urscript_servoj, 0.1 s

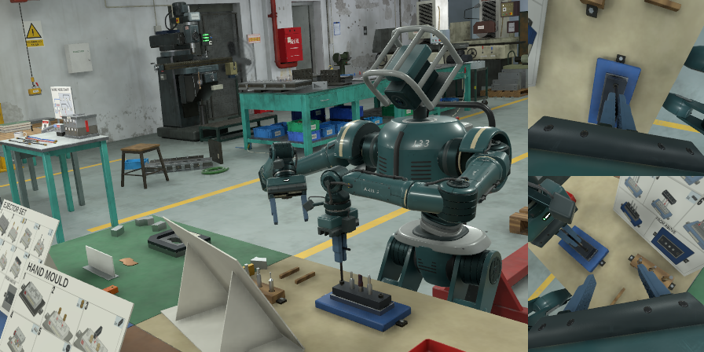R joints 47 59 -32 130 -99 80 8, 421 -173 208, 39 48 -79, 77 -64 -1, 74. L joints 85 16 -82 96 86 -97 -10, 427 7 135, 0 0 -100, -100 -1 0, 5. Torso joints 380. Base. Camera 1513 945 703, -65 -72 -23, -73 68 -9
servoj([0.8283, 1.0285, -0.5567, 2.2618, -1.7313, 1.4026, 0.1418]) # right
rq_move(83) # right
servoj([1.4779, 0.2802, -1.4351, 1.6747, 1.4933, -1.6901, -0.1788]) # left
rq_move(243) # left
set_torso([0.380])
set_base([0.000, 0.000, 0.0000])

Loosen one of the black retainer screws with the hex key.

servoj([0.8314, 1.0277, -0.5560, 2.2613, -1.7292, 1.4051, 0.1428]) # right
servoj([1.4983, 0.2821, -1.4547, 1.6749, 1.5111, -1.6744, -0.6584]) # left
rq_move(255) # left
set_torso([0.379])
